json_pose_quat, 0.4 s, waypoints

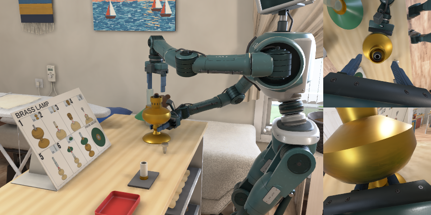R 556 9 58, 45 87 -17, 89 -46 0, 38. L 553 3 254, 1 0 -100, -87 50 -1, 79. Base. Camera 117 1373 566, 28 -92 -27, -96 -29 0
{"right": {"position": [0.556, 0.009, 0.058], "rotation": [0.333, -0.654, -0.399, -0.550], "gripper": 0.038}, "left": {"position": [0.553, 0.003, 0.254], "rotation": [0.003, -0.502, 0.865, -0.003], "gripper": 0.079}, "base": [0.000, 0.000, 0.000]}

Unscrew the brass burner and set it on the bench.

{"right": {"gripper": 0.028}, "left": {"position": [0.553, 0.003, 0.225], "gripper": 0.074}}
